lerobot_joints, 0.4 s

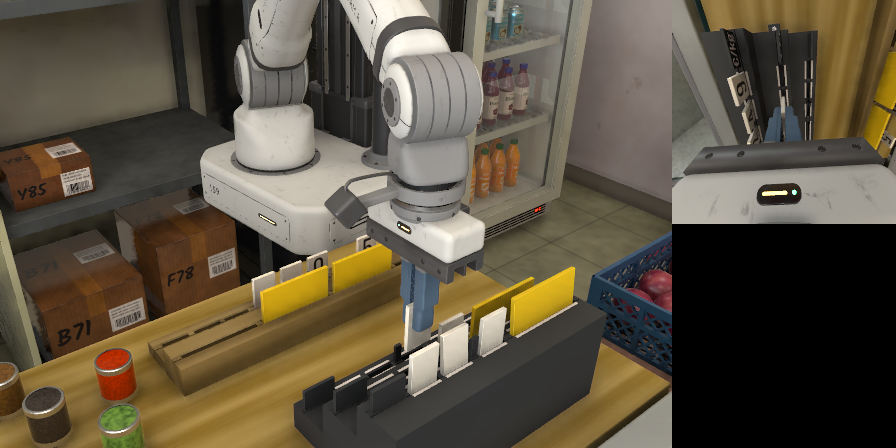R joints -64 42 70 0 68 70, 345 590 142, 0 0 -100, -11 -99 0, 4. Torso joints 490. Base. Camera 787 950 558, -59 -64 -49, -73 68 -1
{"j1.pos": -64.3, "j2.pos": 42.4, "j3.pos": 69.7, "j4.pos": -0.1, "j5.pos": 67.6, "j6.pos": 70.4, "grip.pos": 3, "t1.pos": 490.0, "forward.pos": 0.0, "left.pos": 0.0, "turn_left.pos": 0.0}

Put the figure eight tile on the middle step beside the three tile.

{"j1.pos": -64.2, "j2.pos": 43.4, "j3.pos": 71.4, "j4.pos": -0.1, "j5.pos": 64.9, "j6.pos": 70.3, "grip.pos": 0, "t1.pos": 490.0, "forward.pos": 0.0, "left.pos": 0.0, "turn_left.pos": 0.0}
